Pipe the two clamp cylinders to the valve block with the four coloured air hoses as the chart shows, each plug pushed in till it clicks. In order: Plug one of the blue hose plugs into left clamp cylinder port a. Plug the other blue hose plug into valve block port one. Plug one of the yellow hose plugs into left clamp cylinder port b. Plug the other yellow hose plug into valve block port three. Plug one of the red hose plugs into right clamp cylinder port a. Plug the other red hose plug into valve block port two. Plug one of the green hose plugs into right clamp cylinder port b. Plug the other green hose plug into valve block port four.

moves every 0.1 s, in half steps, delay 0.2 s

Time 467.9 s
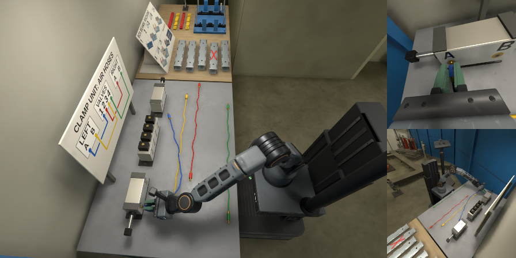C556 R451716298412548505505500600013e563656332

R475498503
hold
R483498505500502504500
R484498504
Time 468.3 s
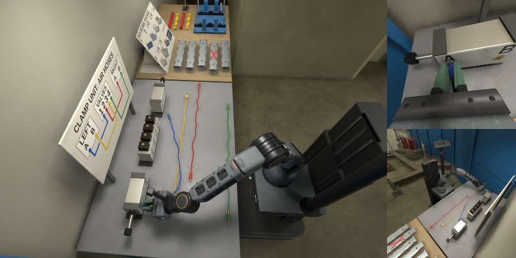C556 R449716298413549505505500600013e562657331

hold
R486498503
R492498501
R496498501
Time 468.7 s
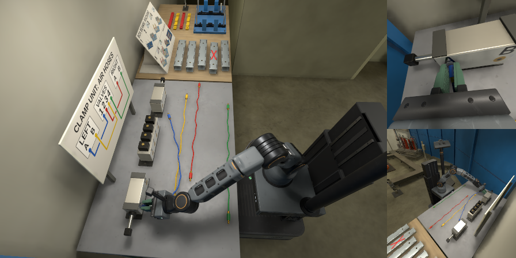C556 R449716298413549505506500600013e562657331

R500498500
R503500501
R503500501501500502500
hold
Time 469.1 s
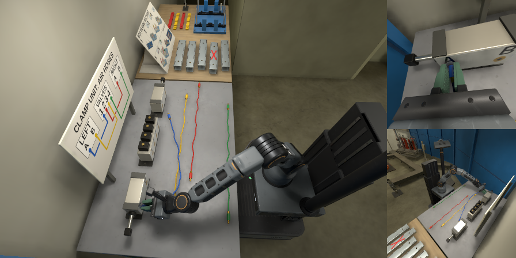C556 R449716298412548505506500600013e562657331

hold
R503498501500500500511
hold
hold
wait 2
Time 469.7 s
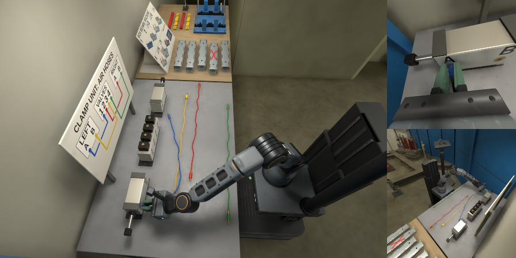C556 R449716298412547505505500600013e562657331

hold
hold
hold
R513482501500500500510
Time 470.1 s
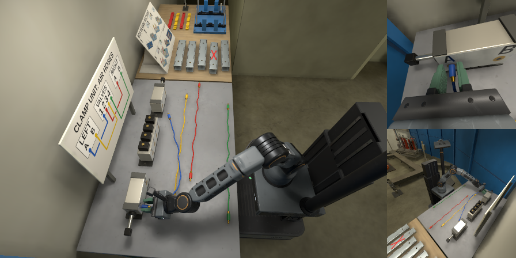C556 R450716298412547505506500600024e563657331

R526464507499502503500
R537450533498508505500
R534456562499514503500
R523472590500520500500
